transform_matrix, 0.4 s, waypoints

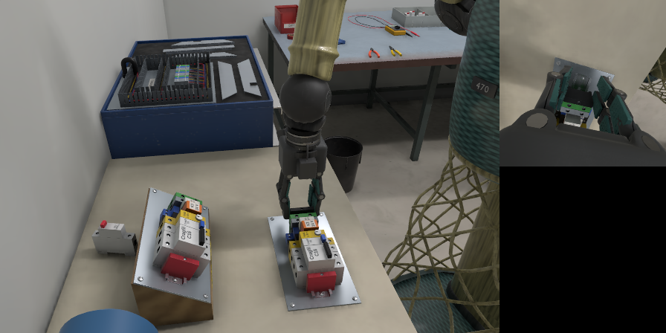R 592 6 52, 0 0 -100, -98 19 0, 46. Base. Camera 858 577 553, -23 -80 -55, -96 29 -2
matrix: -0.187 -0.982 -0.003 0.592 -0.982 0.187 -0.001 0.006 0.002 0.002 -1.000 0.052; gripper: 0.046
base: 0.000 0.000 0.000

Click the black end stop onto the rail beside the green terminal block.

matrix: -0.195 -0.981 -0.003 0.592 -0.981 0.195 -0.001 0.009 0.002 0.003 -1.000 0.039; gripper: 0.036
